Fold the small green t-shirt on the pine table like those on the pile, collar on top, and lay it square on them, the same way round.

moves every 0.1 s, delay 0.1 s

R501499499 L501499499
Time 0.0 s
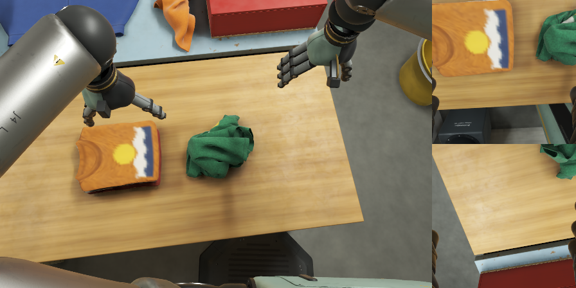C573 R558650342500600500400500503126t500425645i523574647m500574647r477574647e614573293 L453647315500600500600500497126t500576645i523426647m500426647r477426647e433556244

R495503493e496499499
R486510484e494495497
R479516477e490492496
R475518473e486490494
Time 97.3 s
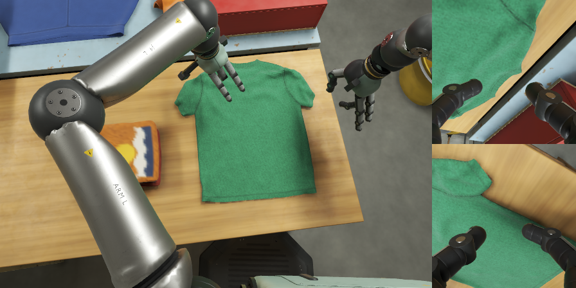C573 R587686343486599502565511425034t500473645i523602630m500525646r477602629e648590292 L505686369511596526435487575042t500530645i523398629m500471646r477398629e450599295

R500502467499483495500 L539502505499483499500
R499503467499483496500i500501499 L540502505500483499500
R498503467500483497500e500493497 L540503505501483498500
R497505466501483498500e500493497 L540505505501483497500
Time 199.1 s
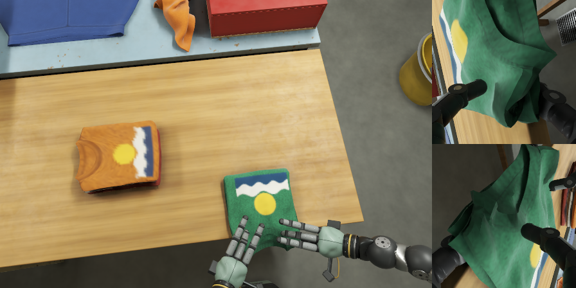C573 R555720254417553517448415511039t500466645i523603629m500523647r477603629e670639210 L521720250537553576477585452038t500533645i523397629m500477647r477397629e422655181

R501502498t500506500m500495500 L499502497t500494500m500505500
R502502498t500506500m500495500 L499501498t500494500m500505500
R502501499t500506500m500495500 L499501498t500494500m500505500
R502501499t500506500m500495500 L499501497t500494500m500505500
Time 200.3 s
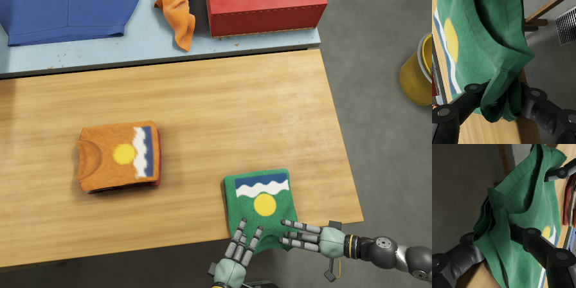C573 R556722254417553517448415511007t500484645i523603629m500509649r477603629e670640209 L521722249537553576477585452009t500515646i523397629m500488649r477397629e422656180

Rt500506499m500496498 Lt500493499
Rt500502499m500494497
Rt500508497i500499501m500485493r500499501 Lt500494499m500505498
Rt500513494i500496504m500476488r500495504 Lt500493499m500505498
Rt500517493i500493506m500472485r500492506 Lt500498499m500506498
Ri500493506 Lt500493497i500501501m500515494r500501501
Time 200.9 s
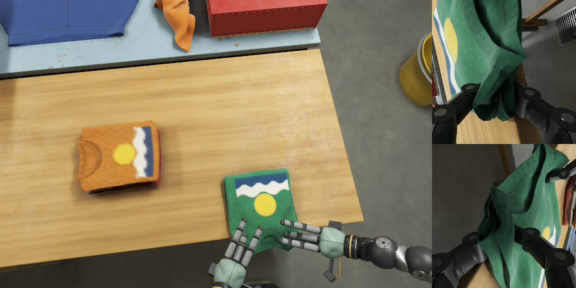C573 R556722254417553517448415511004t500486645i523599632m500508648r477598633e670640209 L520722249537553576477585452007t500510646i523397629m500485649r477397629e422656180

Rt500516493i500493505r500494505 L500499499t500488494i500504504m500524489r500505504
Ri500493505r500493504 Lt500484492i500508506m500529486r500508507
Ri500494504r500493504 Li500507506
Ri500493504r500493504 Li500506505r500506505
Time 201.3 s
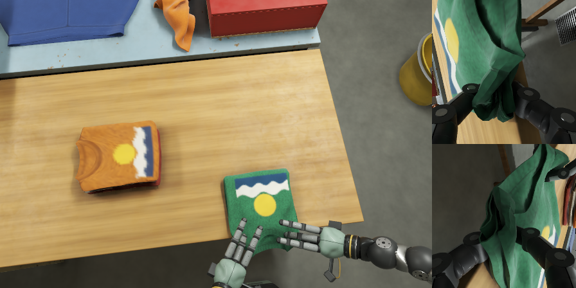C573 R556722254417553517449415511004t500486645i523591639m500508648r477589639e670640209 L521722249537553576477585452004t500509645i523404635m500487648r477403634e422656180

Ri500494504r500493504 Li500507505r500507505
R500499499i500494503r500493504 L499500499i500506504
R500493501r500493504 L499495500499500500500e498493504
R500487504499500499500r500494503 L499488501i500505503r500503502
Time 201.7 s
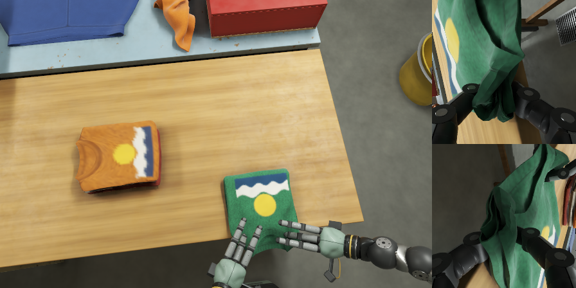C573 R556721254417553517448415511003t500486645i523583643m500507648r477582643e671639209 L520721249537553576477585452004t500509645i523411640m500488648r477410639e422655180

R499483506498500499500i500496502 L499484504498500500500t500487494i500505503m500524489r500504502
R499480506498500500500i500496502 L499482506t500488495i500505503m500522490
R500478507498500500500i500496502 L500480506498500499500t500493497i500504502m500515494r500503502
R500478508498500500500 L500479507497500499500r500504502
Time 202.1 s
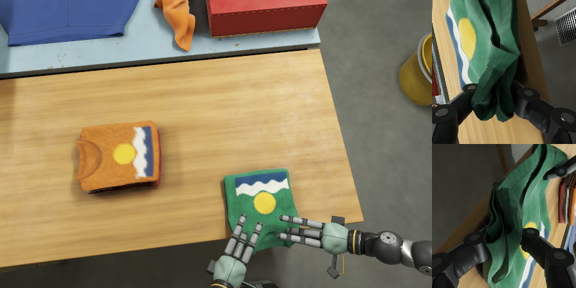C573 R556713257417554516448416514003t500486645i523579645m500507648r477578645e672635210 L520714251537555575477583450004t500509645i523416643m500488648r477414642e419650181

R500477510497500500500 L500478510497501500500t500492496i500502501m500516493
R500478510497500500500i500499500 L501477512497501500500t500493497i500502501m500515494r500502501e498479511
R500477512498500500500 L501476514497500500500t500492496i500502501m500516493r500502501e499478513
R501477513497500499500 L501476515497500500500r500502501e501480514
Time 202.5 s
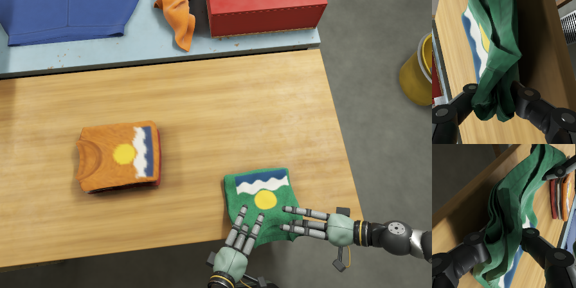C573 R556703262417554514448416517003t500486645i523578645m500507648r477578645e672631211 L520704257538558572477581446004t500510645i523419644m500488648r477418643e418641185

R501477513497500499500 L500476516497501500500t500492497i500502500m500515494e502481513
R501478514497501500500 L500477517497501500500e503481514
R501480514497501500500 L501479518497501500500i500502501m500516493r500501500
R501481514498502500500 L501481518497502500500t500492497m500515494
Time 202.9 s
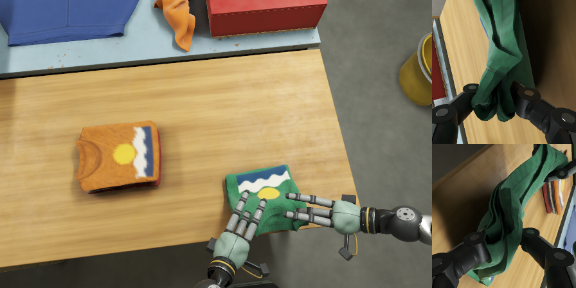C573 R557694268418556512448418522003t500486645i523578645m500507648r477578645e671627213 L521695265539561569476579443004t500510645i523421644m500488648r477420644e419633191

R501482515499503500500 L501482518497503500500r500502500
R502484514499503500500e496492506 L501483519498503500500r500502501
R502485514498502500500e496491505 L502485519499502500500i500501500
R503486514498502500500e496494505 L502486518499502500500
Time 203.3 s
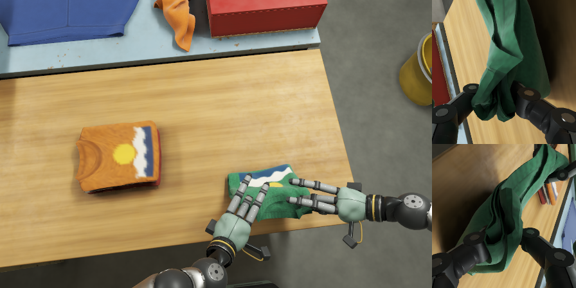C573 R557687275418556514449418526003t500486645i523578645m500507648r477578645e670623214 L521688273541563565474577442004t500510645i523422645m500488648r477422645e422628195

R503488514499503500500e496496505 L502487518498503500500
R503489512499503500500 L502489517
R502490511 L503490516499502501500
R502492509499501500500 L502492514
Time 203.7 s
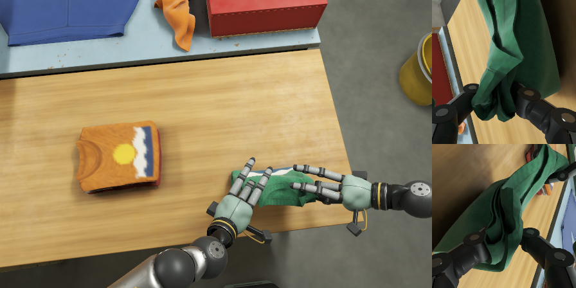C573 R559683281419556516450419530003t500486645i523578645m500507648r477578645e669621216 L523683281543565562472575441004t500510645i523423645m500488648r477422645e425625200

R501495506 L501494507500501500500
R500498501500501500500 L500497501
hold
hold
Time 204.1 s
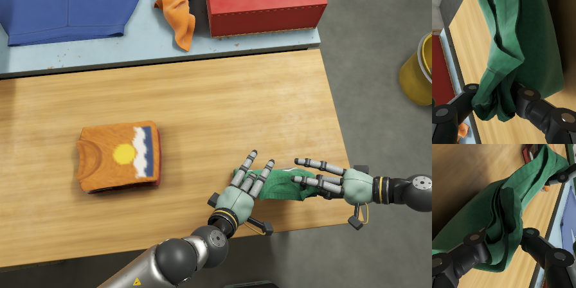C573 R559682283419556516450419531003t500486645i523578645m500507648r477578645e669621216 L523682283544565562471575441004t500510645i523423645m500488648r477422645e426624201

hold
hold
R500499499
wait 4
R500495499 L499495499e500494501
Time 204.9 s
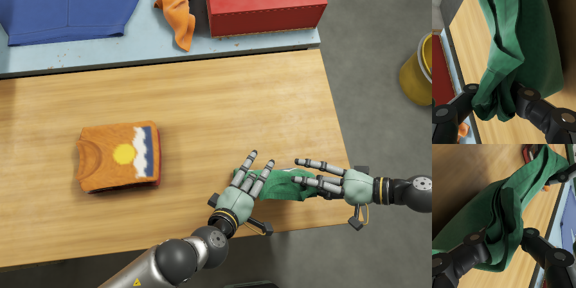C573 R559682283419556516450419531003t500486645i523578645m500507648r477578645e669621216 L523682283544565562471575441004t500510645i523423645m500488648r477422645e426624201

R500488499e498489502 L499488499e501487501
R500481499e498481502 L500481499e501482501
R500476499e498476502 L500476499e501478501
R500472498e499476501 L500473498e501476501
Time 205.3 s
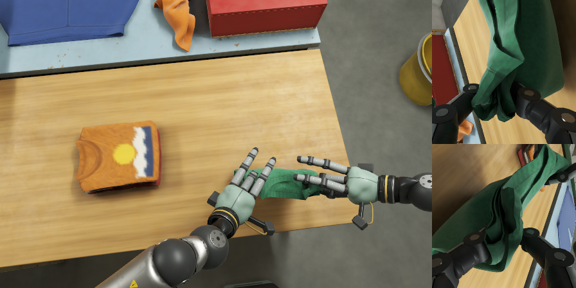C573 R559674283419556516450419531003t500486645i523578645m500507648r477578645e669614216 L523675283544565562471575441004t500510645i523423645m500488648r477422645e426617201

R500469499e499476501 L500470499e501474501
R500474499e499477502 L500474499e501476501
R499477499e498478502 L500477499e501478501
R499477499e498478502 L500477499e501479501
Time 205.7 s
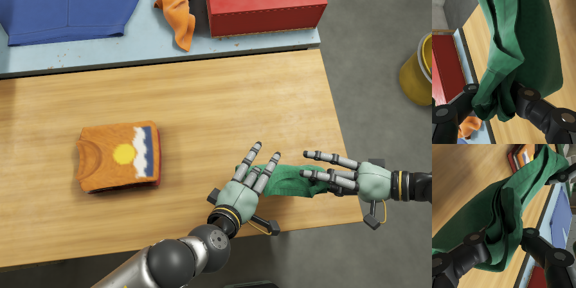C573 R559663283419556516450419531003t500486645i523578645m500507648r477578645e669603216 L523663283544565562471575441004t500510645i523423645m500488648r477422645e426606201

R500477499e498478502 L499476499e501479501
R500478499e499479502 L499478499e500480500
R500480498e498481502 L500481498e501481501
R500481498e498480502 L500481499e501480501
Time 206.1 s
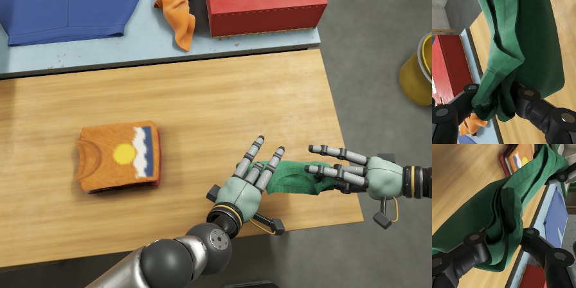C573 R559653283419556516450419531003t500486645i523578645m500507648r477578645e669594216 L523654283544565562471575441004t500510645i523423645m500488648r477422645e426596201

R500485499e497482502 L500484499e501482501
R500491499e498489502 L500490499e501489501
hold
hold
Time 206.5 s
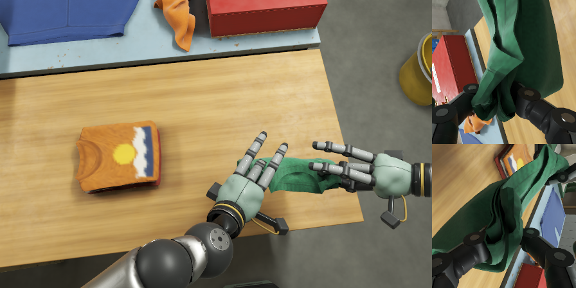C573 R559650283419556516450419531003t500486645i523578645m500507648r477578645e669588216 L523650283544565562471575441004t500510645i523423645m500488648r477422645e426591201

L500498499
hold
hold
hold
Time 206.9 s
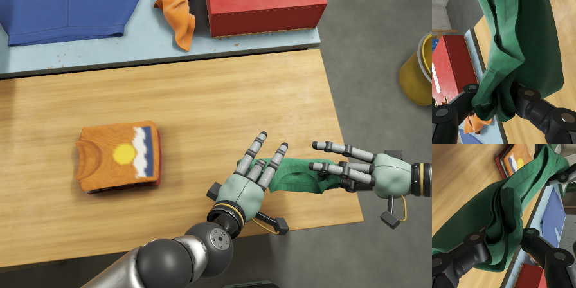C573 R559649283419556516450419531003t500486645i523578645m500507648r477578645e669588216 L523650283544565562471575441004t500510645i523423645m500488648r477422645e426591201

hold
hold
hold
hold
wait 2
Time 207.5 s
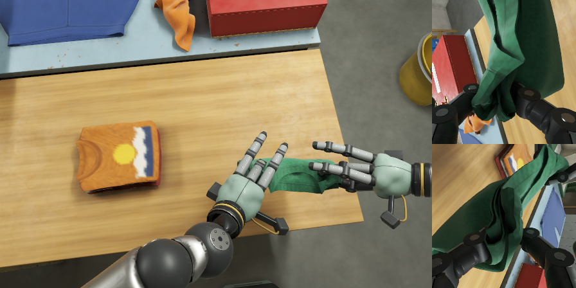C573 R559649283419556516450419531003t500486645i523578645m500507648r477578645e669588216 L523650283544565562471575441004t500510645i523423645m500488648r477422645e426591201

hold
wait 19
B504504498
B512511494
B522519489
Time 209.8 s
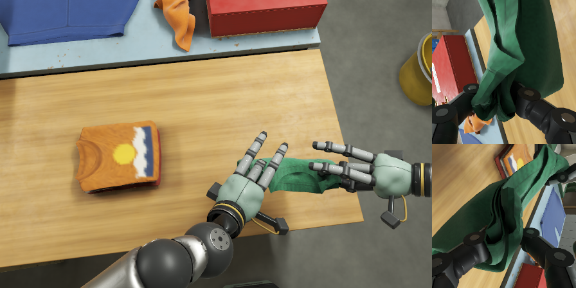C573 R559649283419556517451419531003t500486645i523578645m500507648r477578645e667588217 L523649284544565562471575441004t500510645i523423645m500488648r477422645e424591204

B530526486
B537533483
B543538480
B547540478
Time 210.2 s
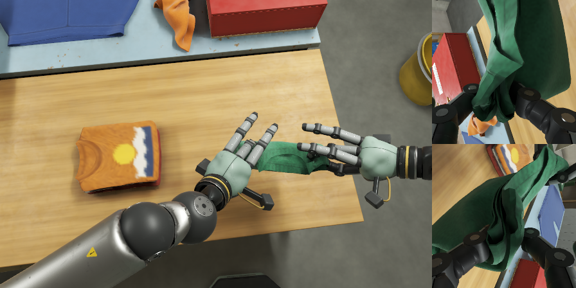C573 R552649296420556520452419533003t500486645i523578645m500507648r477578645e656588226 L516650299547565559468575442004t500510645i523423645m500488648r477422645e413591225

B548541477
B546540477
B545539478
B541536480
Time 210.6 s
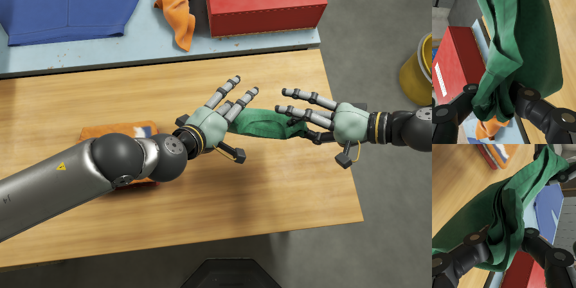C573 R543649315421556526454419537003t500486645i523578645m500507648r477578645e643588236 L508650320551565556464575445004t500510645i523423645m500488648r477422645e400591253

B534530484
B527523487
B518516491
B508508496
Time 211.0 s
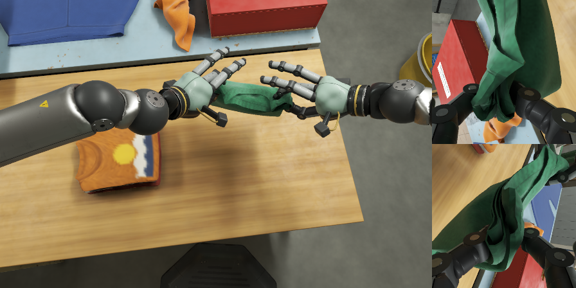C573 R538649328423556530456419539003t500486645i523578645m500507648r477578645e635588243 L502650335554565553462575447004t500510645i523423645m500488648r477422645e393591270

B501505497
B496510493
B492521487
B490532482
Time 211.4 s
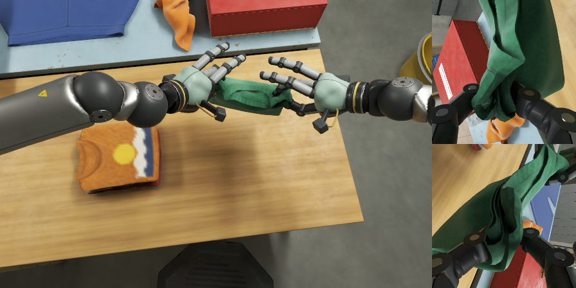C573 R538649327423556531457419539003t500486645i523578645m500507648r477578645e631588239 L503649334554565553460575448004t500510645i523423645m500488648r477422645e390591272

B488542477
B486550473
B484555469
B483559466
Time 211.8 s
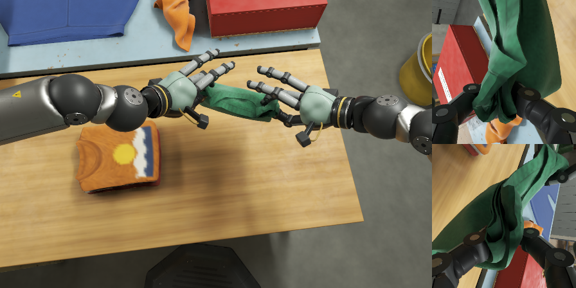C573 R527649320426556537460419543003t500486645i523578645m500507648r477578645e614588225 L493650330558565548457575450004t500510645i523423645m500488648r477422645e376591276

B482563463
B482563463
B482563463
B484559466
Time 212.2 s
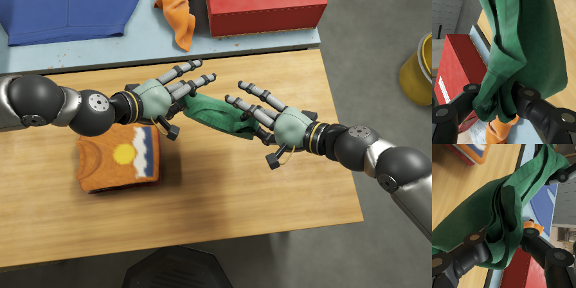C573 R516649310430556545465419547003t500486645i523578645m500507648r477578645e590588206 L482650324563565542451575456004t500510645i523423645m500488648r477422645e360591284

B485555468
B486550471
B487543475
B489534481
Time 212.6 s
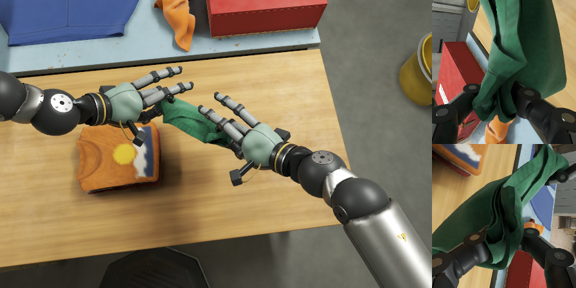C573 R503649304435556551470419550003t500486645i523578645m500507648r477578645e569588194 L471650321567565535448575460004t500510645i523423645m500488648r477422645e347591292

B493523487
B496513492
hold
hold
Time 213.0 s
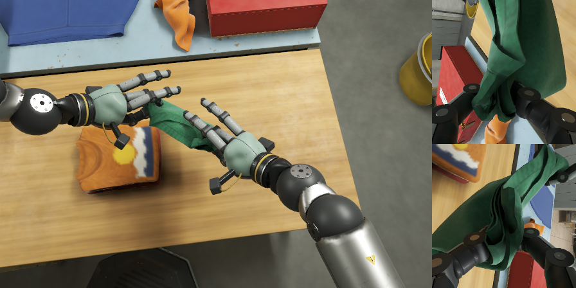C573 R498649302437556554471419551003t500486645i523578645m500507648r477578645e563588190 L467650320569565533446576462004t500510645i523423645m500488648r477422645e343591295

hold
hold
hold
hold
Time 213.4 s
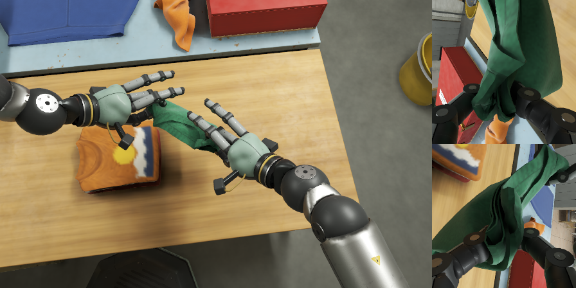C573 R500649302437556554472419551003t500487645i523578645m500507648r477578645e563588190 L468650320568565533446575462004t500510645i523423645m500488648r477422645e343591295

hold
hold
hold
hold
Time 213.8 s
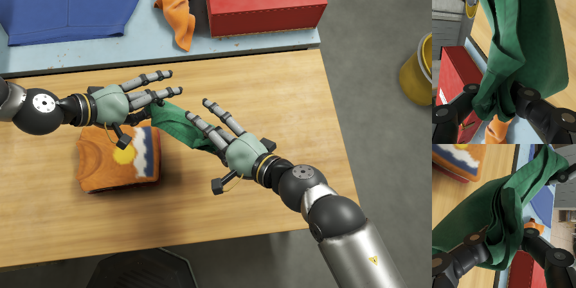C573 R499649302437556554471419551003t500487645i523578645m500507648r477578645e563588190 L468650320568565533446575462004t500510645i523423645m500488648r477422645e343591295

hold
hold
hold
hold
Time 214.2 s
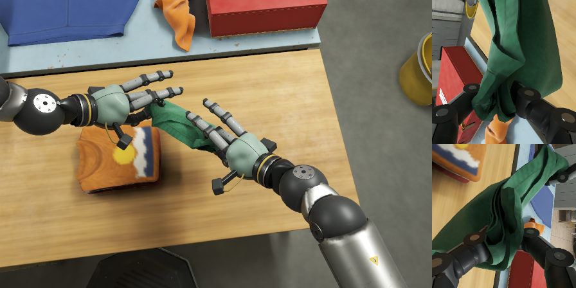C573 R499649302437556554471419551003t500487645i523578645m500507648r477578645e563588190 L468650320568565533446575462004t500510645i523423645m500488648r477422645e343591295

hold
hold
hold
hold
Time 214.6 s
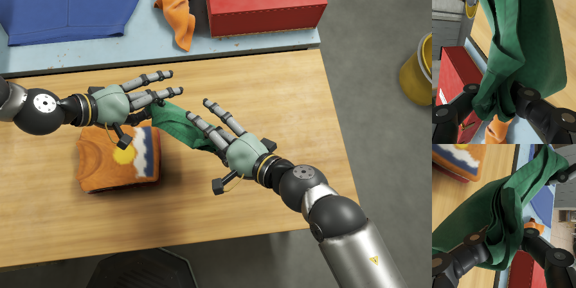C573 R499649302437556554471419551003t500487645i523578645m500507648r477578645e563588190 L468650320568565533446575462004t500510645i523423645m500488648r477422645e343591295

hold
hold
R497499497500503500500 L499499501500503500500
R494499496500506500500 L499500504500506500500
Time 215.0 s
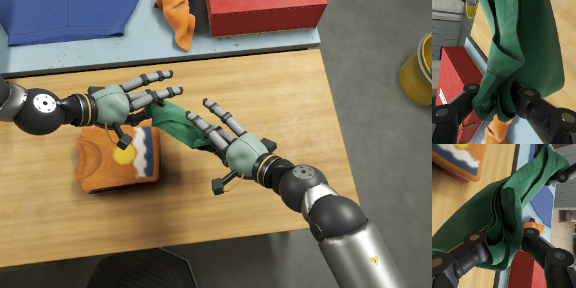C573 R499649302437556554472419551003t500487645i523578645m500507648r477578645e563589190 L468650320569565532446575463004t500510645i523423645m500488648r477422645e343591295

R491500495500508500500 L498500505500508500500
R490501494500509500500 L497500505500509500500
R490501494501509500500 L496501506500509500500
R489501495501510500500 L497502506500510500500
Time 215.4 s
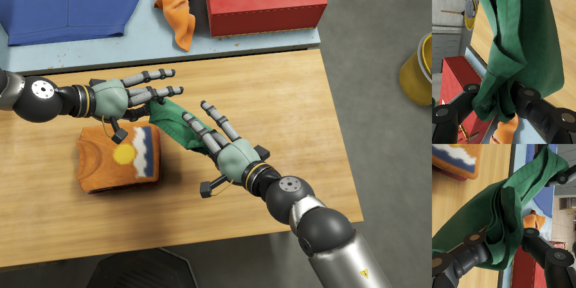C573 R496650300444556561478419554003t500487645i523578645m500507648r477578645e564590186 L467650322572565524442575470004t500510645i523423645m500488648r477422645e341591294

R487503495500511500500 L497503506501511500500
R485504494500511500500 L496503507501511500500
R484503495500511500500 L495504507500511500500
R483504495500511500500 L495504506500511500500
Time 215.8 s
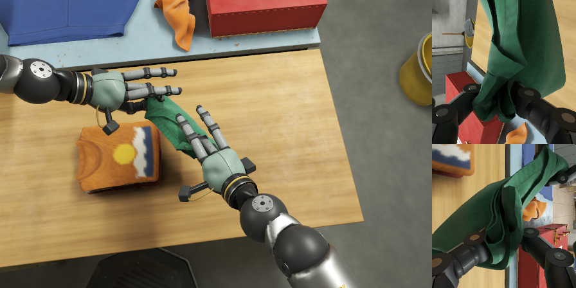C573 R490651298455556570487419557003t500487645i523578645m500507648r477578645e563593187 L466652325575565512437575480004t500510645i523423645m500488648r477422645e341591294

R482505495501512500500 L495504506500512500500
R481506495501512500500 L494505506500512500500
R481506496500512500500e493508519 L494506505500512500500
R480506497500511500500e492508522 L494507504500512500500
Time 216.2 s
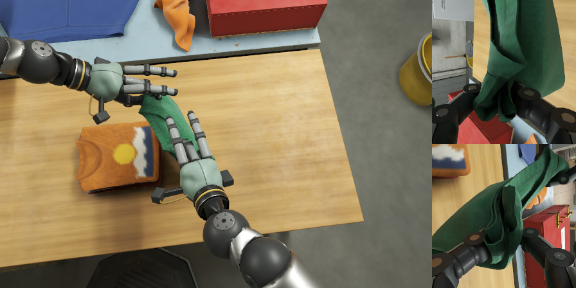C573 R483654297468555577498418558003t500487645i523578645m500507648r477578645e561597192 L464655328576565499435575492004t500510645i523423645m500488648r477422645e343591295

R479507497500511500500 L493507505500511500500
R479509497500511500500 L492508504500511500500
R479509498501510500500 L492508503500510500500
R478509497501510500500 L492509503500510500500
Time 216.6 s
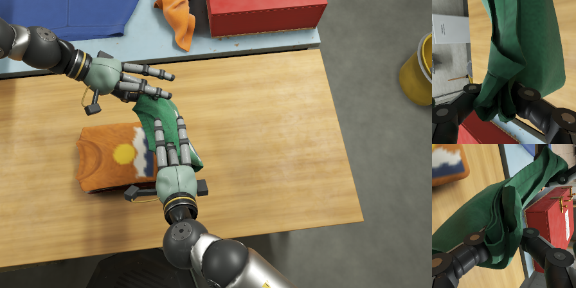C573 R474658297481555581508418557003t500486645i523578645m500507648r477578645e556603202 L461658330574565485434575503004t500510645i523423645m500488648r477422645e347591296

R479509497500509500500 L492510503500510500500
R480509498500509500500e482514525 L492509503501509500500
R482508499500508500500e482512523 L493508501501508501500
R484508498500507500500 L493507501500507501500
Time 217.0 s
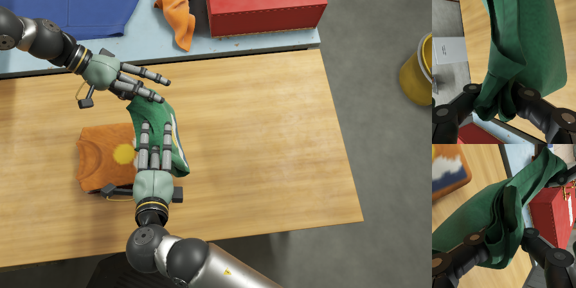C573 R465662296492555583516418555003t500486645i523578645m500507648r477578645e548610212 L458663332572565475436575513004t500510645i523423645m500488648r477422645e352590297

R491504498
hold
hold
hold
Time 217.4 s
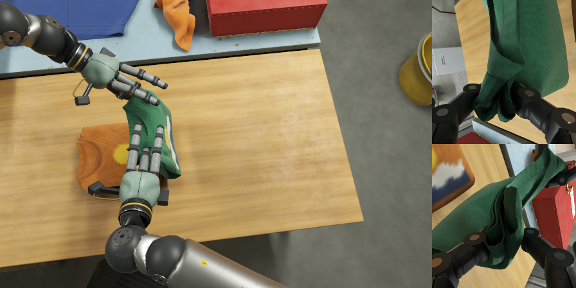C573 R462664296496555584518418555003t500486645i523578645m500507648r477578645e546612215 L456665332570566472436575515004t500510645i523423645m500488648r477422645e354590298

hold
hold
hold
hold
